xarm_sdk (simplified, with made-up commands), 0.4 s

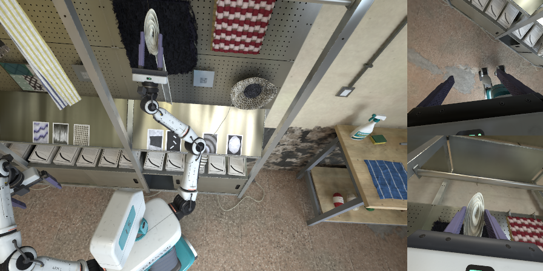R 471 -404 1721, 47 -44 76, -65 -76 -4, 53. L 406 241 1254, 0 0 -100, 0 -100 0, 128. Camera -210 -71 2170, 40 -39 -83, -62 -78 6
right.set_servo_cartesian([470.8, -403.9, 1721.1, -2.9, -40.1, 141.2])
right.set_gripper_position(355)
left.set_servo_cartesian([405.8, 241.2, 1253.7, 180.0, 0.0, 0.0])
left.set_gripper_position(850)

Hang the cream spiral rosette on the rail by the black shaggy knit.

right.set_servo_cartesian([470.9, -403.9, 1721.1, -2.9, -40.0, 141.3])
right.set_gripper_position(660)
left.set_servo_cartesian([405.8, 241.1, 1253.7, 180.0, 0.0, 0.0])
